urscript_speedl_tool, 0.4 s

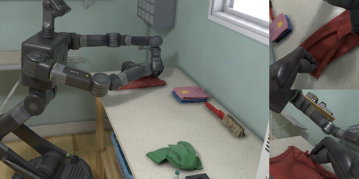R -45 718 1847, -31 82 48, -44 -57 69, 0, tips 14 38 125, 20 51 126, 4 50 126, -13 47 122, -28 49 109. L 133 751 1940, -17 88 44, -32 -47 82, 0, tips 13 -42 125, 20 -49 125, 4 -52 126, -13 -47 122, -28 -49 109. Base. Camera 1638, 1 40 92, 100 -3 0

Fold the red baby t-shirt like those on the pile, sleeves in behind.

speedl(in_tool([-0.012, 0.062, 0.000, 0.12, -0.10, 0.15]), a=5) # right
rq_move(255) # right
set_thumb([0.000, 0.000, 0.000]) # right
set_index([0.000, 0.000, 0.000]) # right
set_middle([0.000, 0.000, 0.000]) # right
set_ring([0.000, 0.000, 0.000]) # right
set_little([0.000, 0.000, 0.000]) # right
speedl(in_tool([0.000, 0.000, 0.000, 0.00, 0.00, 0.00]), a=5) # left
rq_move(255) # left
set_thumb([0.000, 0.000, 0.000]) # left
set_index([0.000, 0.000, 0.000]) # left
set_middle([0.000, 0.000, 0.000]) # left
set_ring([0.000, 0.000, 0.000]) # left
set_little([0.000, 0.000, 0.000]) # left
set_base([0.000, 0.000, 0.000])
